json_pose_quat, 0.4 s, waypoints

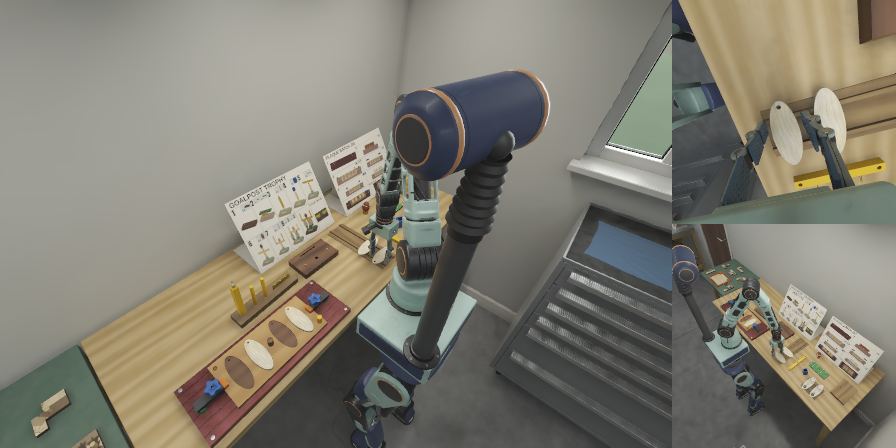R 275 -203 40, 0 0 -100, 100 -2 0, 60. Base. Camera -179 559 942, 51 -56 -65, -74 -67 0
{"arm": {"position": [0.275, -0.203, 0.040], "rotation": [0.002, 0.713, 0.701, 0.000], "gripper": 0.060}, "base": [0.000, 0.000, 0.000]}

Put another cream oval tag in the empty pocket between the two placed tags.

{"arm": {"position": [0.274, -0.204, 0.040], "gripper": 0.020}}
